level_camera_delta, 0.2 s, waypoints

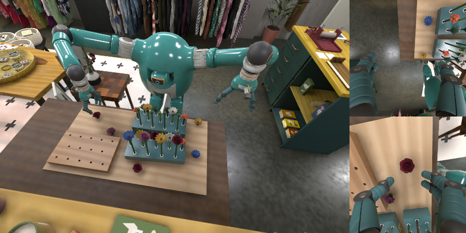R -423 711 600, 0 100 0, 24 0 97, 58, tips 0 -38 145, 12 37 146, -12 37 147. L 279 499 464, 0 100 0, -98 0 19, 126, tips 0 75 145, 12 -74 147, -12 -74 147. Base. Camera 823, 4 79 61, 100 -5 0

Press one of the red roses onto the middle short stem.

R489517502500500500499t500501500i500500500m500500500 L500500500500500500500 B500499500
